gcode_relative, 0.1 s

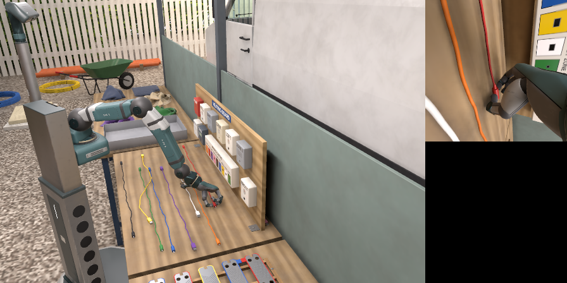R 362 -594 1, -23 -59 -78, 93 -37 0, 5, tips 18 32 106, 18 60 107, 6 44 74. Base. Camera -655 -1567 964, 66 63 -40, 68 -73 -4

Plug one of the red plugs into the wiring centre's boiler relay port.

G91 G1 X0.0 Y0.0 Z0.0 A0.0 B0.0 C0.0 S0.9
M100 (thumb) 0.0 1.2 0.0
